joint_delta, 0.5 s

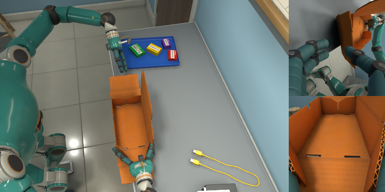R joints 56 60 -13 89 132 -73 15, 528 -167 25, -2 97 -25, 100 2 1, 126, tips 0 -85 141, 12 69 148, -12 67 145. L joints 72 85 -30 101 -48 62 -75, 538 192 92, 12 -82 -56, -24 -57 78, 26, tips 0 22 145, 12 -22 146, -12 -21 147. Torso joints 312. Base. Camera 466 -567 991, 13 54 -83, 98 -21 1

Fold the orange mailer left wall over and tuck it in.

R500501499500499500501495t500517508i500495502m500478503 L566443444558409430637501t500500500i500500500m500500500 B500500500
